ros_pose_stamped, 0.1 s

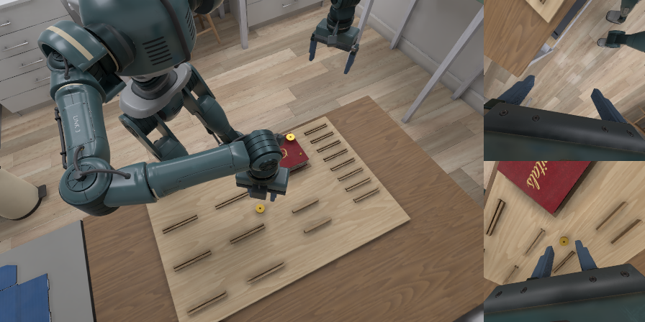R 511 -185 88, 0 -1 -100, 94 35 -1, 42. L 461 300 120, 1 0 -100, -100 4 -1, 110. Base. Camera 648 -397 700, -33 37 -86, 83 56 -8
right_pose: {position: {x: 0.5109, y: -0.1850, z: 0.0878}, orientation: {x: 0.569, y: 0.822, z: -0.004, w: 0.000}}
right_gripper: {position: 0.0419}
left_pose: {position: {x: 0.4610, y: 0.3002, z: 0.1202}, orientation: {x: -0.694, y: 0.720, z: -0.003, w: 0.002}}
left_gripper: {position: 0.1100}
base: {forward: 0.0000, left: 0.0000, turn_left: 0.000}

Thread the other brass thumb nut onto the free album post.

right_pose: {position: {x: 0.5129, y: -0.1989, z: 0.0711}, orientation: {x: 0.361, y: 0.933, z: -0.005, w: -0.001}}
left_pose: {position: {x: 0.4609, y: 0.3001, z: 0.1202}, orientation: {x: -0.694, y: 0.720, z: -0.004, w: 0.002}}
base: {forward: 0.0001, left: 0.0000, turn_left: 0.000}
